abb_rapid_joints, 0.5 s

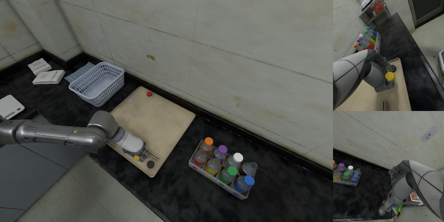R joints 81 56 -44 100 -113 96 -126, 631 -150 1207, 0 0 -100, 100 0 0, 104, tips 9 -10 133, 25 112 135, 7 113 135, -11 113 131. L joints 1 68 -24 124 69 -49 -17, 469 352 817, 0 0 -100, -60 80 0, 26, tips 15 -28 134, 25 -69 135, 6 -72 135, -11 -45 63. Torso joints 746. Base. Camera 451 71 1470, 33 50 -80, 81 -58 -3
T_ROB_R: MoveAbsJ [81.3,56.3,-43.9,100.1,-113.1,96.3,-126.0], vmax, fine, tool0;
T_ROB_R: g_MoveTo 103.7;
T_ROB_R: Set_thumb [8.8,-9.9,133.1];
T_ROB_R: Set_index [24.9,112.2,134.9];
T_ROB_R: Set_middle [6.5,112.7,135.3];
T_ROB_R: Set_ring [-11.4,113.1,131.3];
T_ROB_L: MoveAbsJ [1.4,67.8,-24.0,123.6,69.0,-48.9,-16.8], vmax, fine, tool0;
T_ROB_L: g_MoveTo 26.3;
T_ROB_L: Set_thumb [14.8,-27.7,133.8];
T_ROB_L: Set_index [25.4,-68.8,134.9];
T_ROB_L: Set_middle [6.2,-71.5,135.3];
T_ROB_L: Set_ring [-11.1,-45.0,62.6];
Set_torso [746.2];
Set_base [0.0,0.0,0.0];

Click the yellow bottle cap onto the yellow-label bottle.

T_ROB_R: MoveAbsJ [81.3,56.3,-43.8,100.1,-113.1,96.3,-125.9], vmax, fine, tool0;
T_ROB_L: MoveAbsJ [17.1,58.9,-28.2,124.2,58.2,-61.5,4.7], vmax, fine, tool0;
T_ROB_L: g_MoveTo 11.6;
T_ROB_L: Set_thumb [15.8,-48.7,127.8];
T_ROB_L: Set_index [24.6,-60.3,132.3];
T_ROB_L: Set_middle [6.0,-60.8,131.4];
T_ROB_L: Set_ring [-11.1,-46.7,59.9];
Set_base [-0.1,0.0,0.0];
